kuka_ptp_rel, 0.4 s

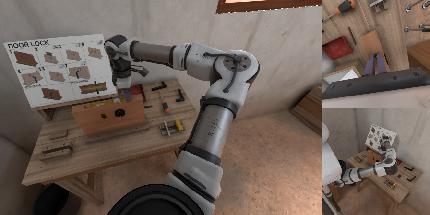R joints 41 110 -90 102 -71 86 147, 728 97 212, 0 0 -100, -100 -5 0, 8. Torso joints 687. Base. Camera 249 -7 639, 68 -6 -73, -9 -100 0

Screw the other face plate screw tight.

PTP_REL {A1 -0.03, A2 1.46, A3 -1.19, A4 0.05, A5 1.14, A6 -1.32, A7 13.03}
GRIP(0.3)
